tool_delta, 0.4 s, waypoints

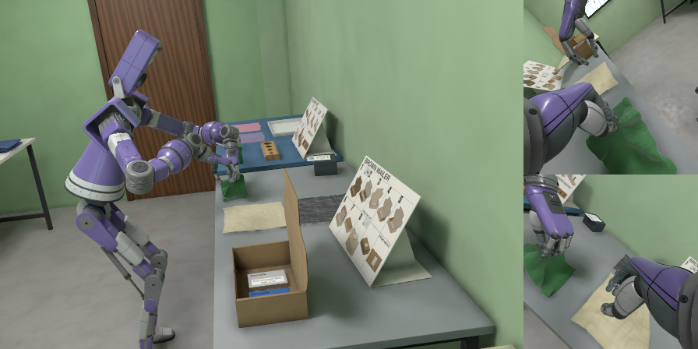R -211 641 1829, 8 100 3, 95 -9 29, 24, tips 15 27 124, 21 67 126, 4 66 125, -12 67 122. L -204 707 2027, 0 100 -1, -9 1 100, 0, tips 14 -40 124, 22 -50 126, 4 -51 125, -13 -47 122. Base. Camera 779, -3 33 95, 100 9 0

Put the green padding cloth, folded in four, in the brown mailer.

R500500500500500500501t500500500i500500500m500500500r500500500 L500499405500500500501t504470485i497519491m501508495r500500500 B500500500
